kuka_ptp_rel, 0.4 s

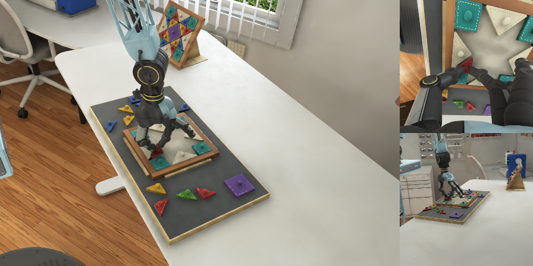R joints -9 35 -13 130 34 14 -43, 561 -19 80, 6 1 -100, 99 14 6, 8, tips 0 -17 176, 30 110 168, 0 14 178, -30 111 168. Torso joints 621. Base. Camera 229 -751 822, 42 63 -65, 87 -49 8

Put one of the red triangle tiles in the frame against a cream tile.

PTP_REL {A1 1.35, A2 1.14, A3 1.52, A4 0.04, A5 0.73, A6 -1.51, A7 -0.53}
GRIP(0.0)
